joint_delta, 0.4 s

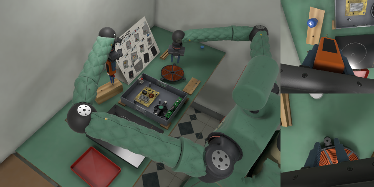R joints 86 70 -92 109 -93 85 104, 709 -449 59, 0 0 -100, -90 -44 0, 32. L joints 109 30 -98 91 -73 91 -41, 820 66 298, -1 0 -100, -98 19 1, 42. Torso joints 587. Base. Camera 1 787 1289, 42 -51 -75, -76 -64 0

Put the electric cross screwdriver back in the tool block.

R501501500501501501500500 L472485482404474488399490 T499 B500500500
